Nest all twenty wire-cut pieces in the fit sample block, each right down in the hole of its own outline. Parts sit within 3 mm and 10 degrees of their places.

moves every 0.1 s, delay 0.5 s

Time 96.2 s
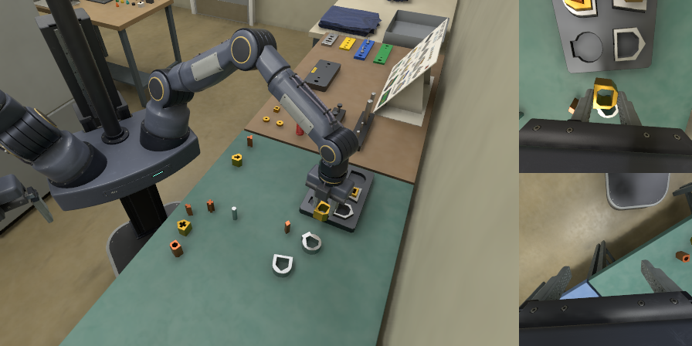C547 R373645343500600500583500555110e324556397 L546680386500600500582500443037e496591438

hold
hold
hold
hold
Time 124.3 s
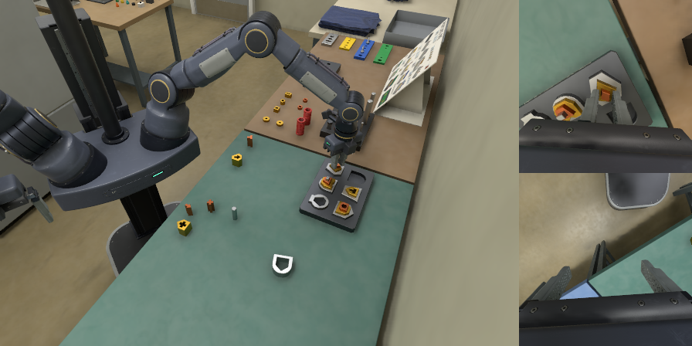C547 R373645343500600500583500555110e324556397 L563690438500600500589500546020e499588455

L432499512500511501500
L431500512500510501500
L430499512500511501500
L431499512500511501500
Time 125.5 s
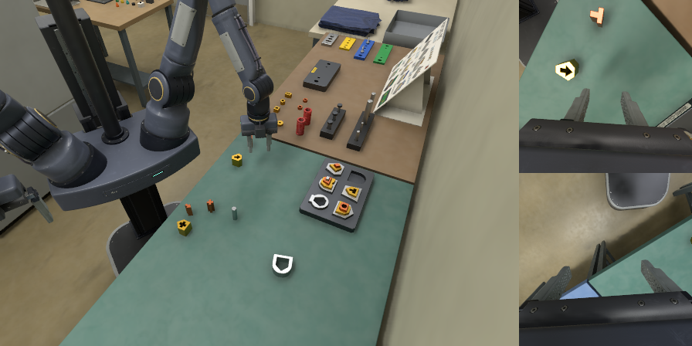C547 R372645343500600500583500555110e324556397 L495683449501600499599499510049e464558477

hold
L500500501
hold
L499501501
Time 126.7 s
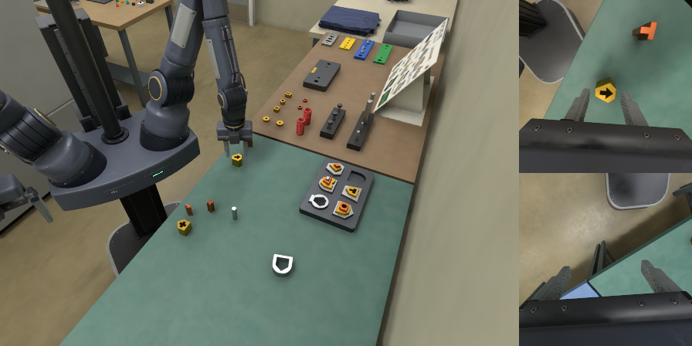C547 R372645343500600500583500555110e324556397 L479692452500600500600500501049e467559473

hold
L500497500
L500484500
L504471498500501499500
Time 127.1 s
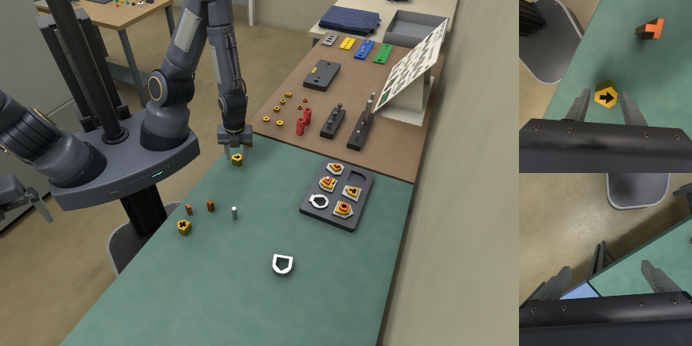C547 R372645343500600500583500555110e324556397 L479695452499600500600501501041e470561469

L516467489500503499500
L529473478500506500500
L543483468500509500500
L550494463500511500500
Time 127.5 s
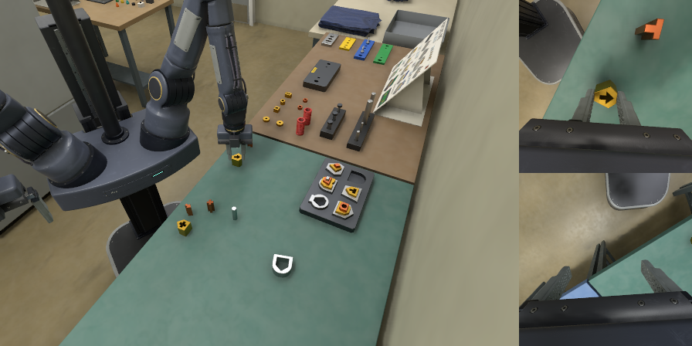C547 R372645343500600500583500555110e324556397 L479695452499600500600501501035e470561469

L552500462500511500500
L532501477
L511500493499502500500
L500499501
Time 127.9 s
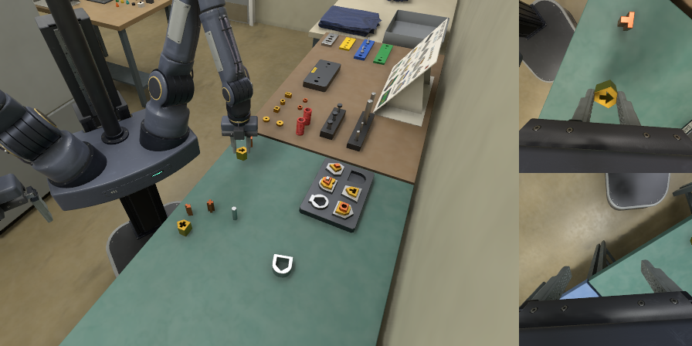C547 R372645344500600500583500555110e324556397 L486683447500600500600500496035e461557479

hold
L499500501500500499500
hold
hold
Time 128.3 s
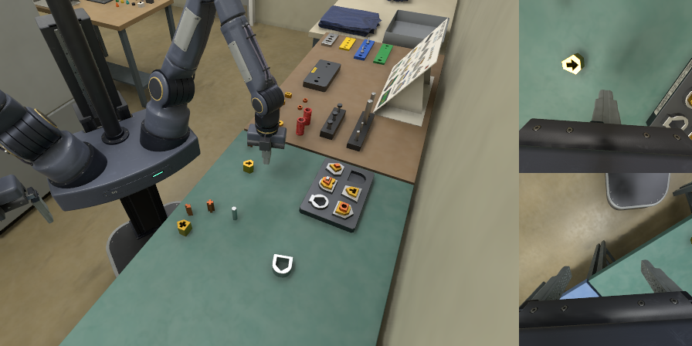C547 R373645343500600500583500555110e324556397 L505682433499600501599501483000e472562468

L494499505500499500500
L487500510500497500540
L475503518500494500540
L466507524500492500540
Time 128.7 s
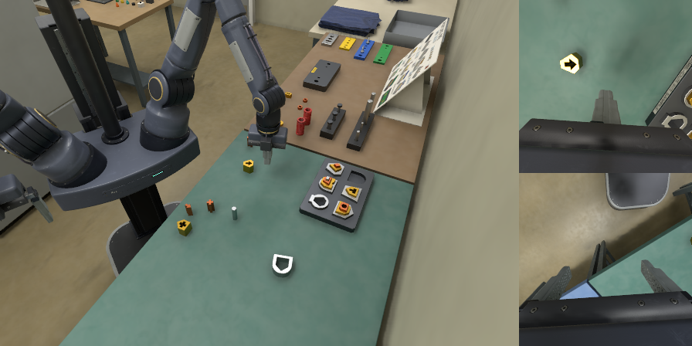C547 R372645343500600500583500555110e324556397 L505682433500600500598500482000e472562468

L467514523500492500540
L475519517500494500540
L487516510500497500540
L496508504500499500540
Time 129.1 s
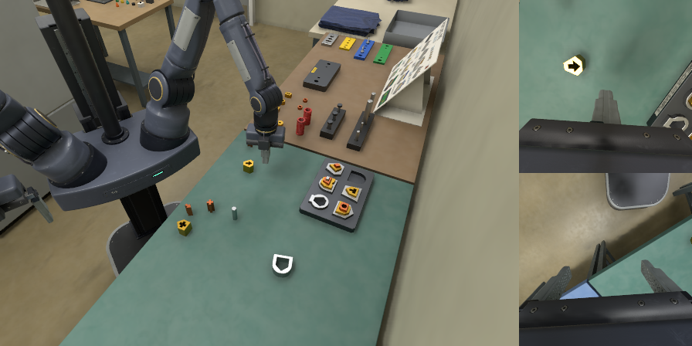C547 R373645343500600500583500555110e324556397 L503682435500600500599500484000e470561470

L498503501500500500528
L499501500500500500500
hold
hold
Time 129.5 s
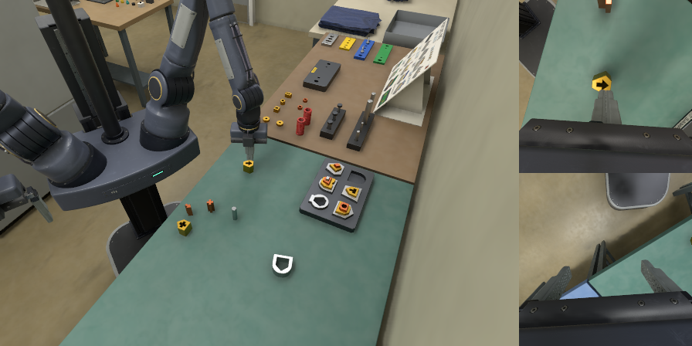C547 R372645343500600500583500555110e324556397 L490688443500600500600500495006e468560472

L500499501
hold
L499503501
L499509501500502500500
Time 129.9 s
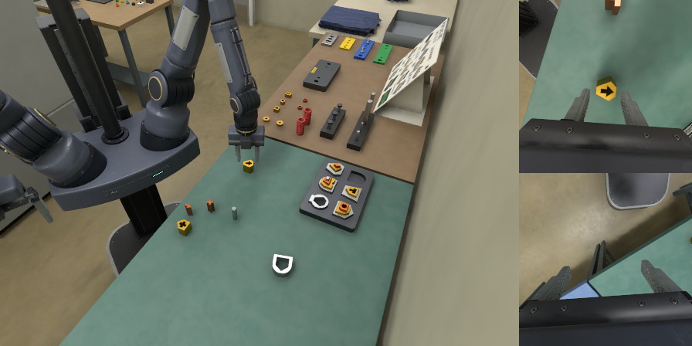C547 R372645343500600500583500555110e324556397 L489690444500600500600500496049e469560470

L499512501
L500512501
L499508501500500500460
L499503501500500500460
L499500501500500500460
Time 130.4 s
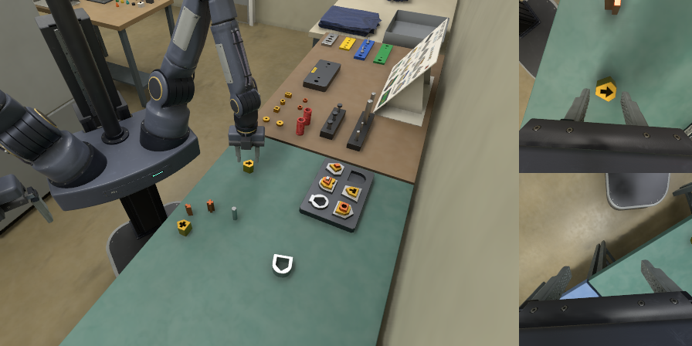C547 R372645343500600500583500555110e324556397 L489691444500600500600500496049e470561470

hold
L500499500500500500461
hold
L503491498500501500500
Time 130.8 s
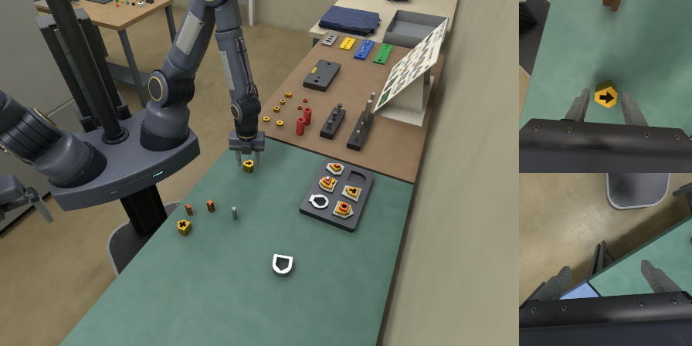C547 R373645343500600500583500555110e324556397 L489696444500600500600500494049e474563465

L509477494500502499500
L522469485500505499500
L538469472500508500500
L550478463500510501500
